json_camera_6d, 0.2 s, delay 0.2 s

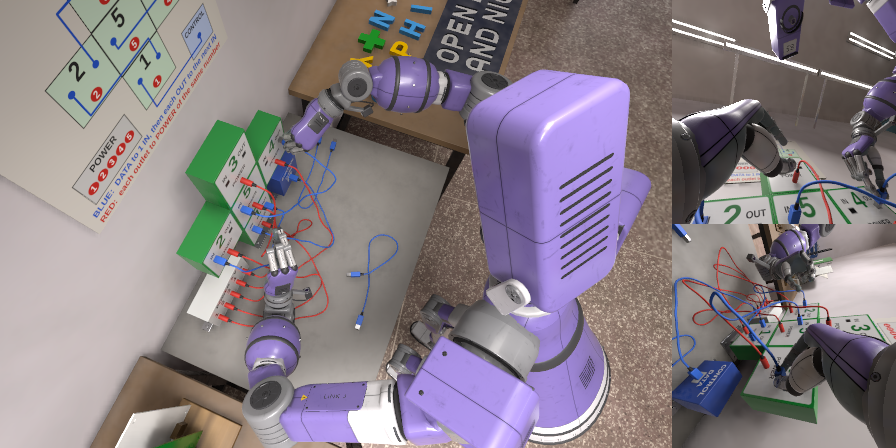R -112 -199 977, -64 4 77, -37 86 -35, 1, tips 16 36 124, 15 60 125, 6 45 62, -10 43 55. L -125 22 876, -20 -98 -1, -35 7 93, 13, tips 15 -27 125, 15 -66 125, 6 -43 74, -10 -40 66. Base. Camera 1094, -1 -36 -93
{"right": {"position": [-0.112, -0.199, 0.977], "rotation": [0.676, 0.507, 0.534, -0.369, 0.861, -0.351], "gripper": 0.001, "thumb": [0.016, 0.036, 0.124], "index": [0.015, 0.060, 0.125], "middle": [0.006, 0.045, 0.062], "ring": [-0.010, 0.043, 0.055]}, "left": {"position": [-0.125, 0.022, 0.876], "rotation": [0.913, -0.192, 0.360, -0.354, 0.068, 0.933], "gripper": 0.013, "thumb": [0.015, -0.027, 0.125], "index": [0.015, -0.066, 0.125], "middle": [0.006, -0.043, 0.074], "ring": [-0.010, -0.040, 0.066]}, "base": [0.000, 0.000, 0.000]}

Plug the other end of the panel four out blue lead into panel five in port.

{"right": {"position": [-0.115, -0.200, 0.978], "rotation": [0.677, 0.506, 0.535, -0.367, 0.861, -0.351], "gripper": 0.000, "thumb": [0.017, 0.056, 0.117], "index": [0.019, 0.040, 0.116], "middle": [0.006, 0.045, 0.063], "ring": [-0.010, 0.043, 0.055]}, "left": {"position": [-0.125, 0.022, 0.876], "rotation": [0.913, -0.192, 0.360, -0.354, 0.068, 0.933], "gripper": 0.013, "thumb": [0.015, -0.026, 0.125], "index": [0.015, -0.066, 0.125], "middle": [0.006, -0.044, 0.074], "ring": [-0.010, -0.040, 0.066]}, "base": [0.000, 0.000, 0.000]}
